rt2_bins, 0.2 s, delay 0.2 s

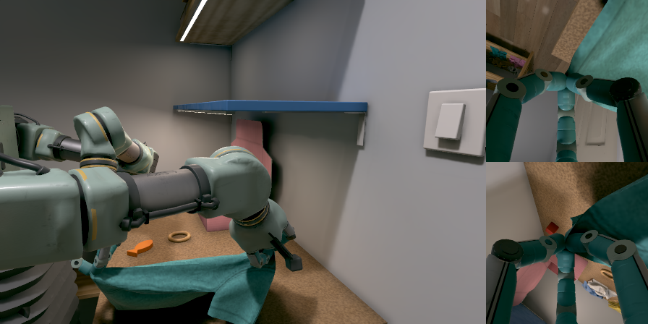R 656 -223 129, 40 59 -70, -92 30 -27, 1, tips 0 -9 144, 7 3 143, -8 4 143. L 355 -235 129, 0 -43 -90, 47 80 -38, 0, tips 0 7 143, 7 -4 143, -6 -5 143. Base. Camera 485 -735 385, 22 96 -17, 97 -23 1

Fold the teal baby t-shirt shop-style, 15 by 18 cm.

0 129 118 145 139 127 131 234 128 128 128 128 128 128 128 128 128 129 119 145 120 129 128 235 128 128 128 128 128 128 128 128 128 128 128 128
